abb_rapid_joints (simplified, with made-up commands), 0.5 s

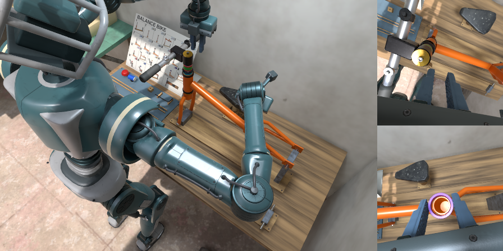R joints 96 92 -94 123 -106 60 32, 448 -389 373, 57 6 -82, 6 -100 -3, 40. L joints 114 -15 -94 51 -65 98 74, 455 -132 492, 0 0 -100, 14 -99 0, 20. Torso joints 458. Base. Camera -185 -549 1106, 47 33 -82, 58 -81 0
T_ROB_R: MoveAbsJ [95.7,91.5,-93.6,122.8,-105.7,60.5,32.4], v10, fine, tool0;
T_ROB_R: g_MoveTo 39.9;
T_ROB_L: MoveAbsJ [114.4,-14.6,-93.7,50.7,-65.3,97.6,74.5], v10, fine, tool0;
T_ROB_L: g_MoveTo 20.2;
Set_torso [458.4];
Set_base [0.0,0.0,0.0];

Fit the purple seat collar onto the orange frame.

T_ROB_R: MoveAbsJ [94.8,91.7,-94.2,123.0,-106.9,59.1,32.9], v20, fine, tool0;
T_ROB_R: g_MoveTo 34.0;
Set_base [0.1,-0.1,0.0];
